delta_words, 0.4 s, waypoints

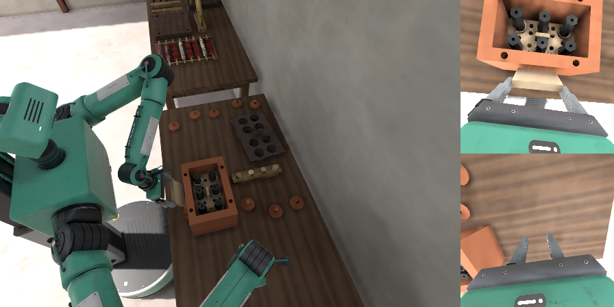R 66 861 121, 0 100 1, 22 1 -97, 40. L -235 880 411, 43 90 9, 17 2 -99, 100. Base. Camera 1788, 0 83 56, 100 0 0

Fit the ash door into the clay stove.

R right 1 away 1 tipaway 0 L right 20 down 32 away 2 tipnear 2 ccw 3 close 14 B500500500
